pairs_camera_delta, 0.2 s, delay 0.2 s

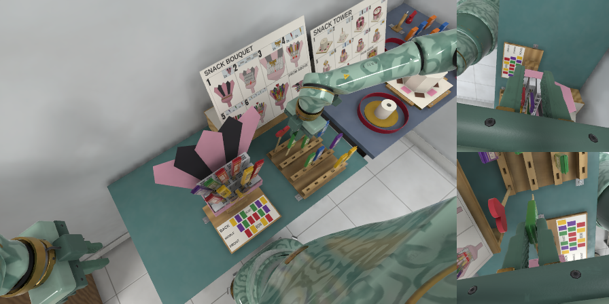R 212 -55 757, 0 45 89, 57 73 -37, 12. L -241 191 443, 20 32 93, -57 -74 37, 22. Base. Camera 905, -5 -43 -90

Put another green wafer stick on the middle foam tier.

R: position x=-55 y=-3 z=-82 rotation rx=-2.9 ry=-2.9 rz=+1.3 grip=-1 | L: position x=+0 y=+0 z=+0 rotation rx=+0.1 ry=+0.0 rz=+0.0 | base forward=+0 left=+0 turn_left=+0.0
